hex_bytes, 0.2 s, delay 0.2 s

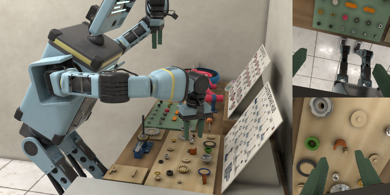R 174 539 1167, -1 100 3, -95 0 -30, 45. L 51 273 1642, 0 100 0, -25 0 -97, 110. Base. Camera 627, 0 32 95, 100 1 0

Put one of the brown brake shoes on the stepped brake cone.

8047FC80B800800800974800800800800800800000800800800
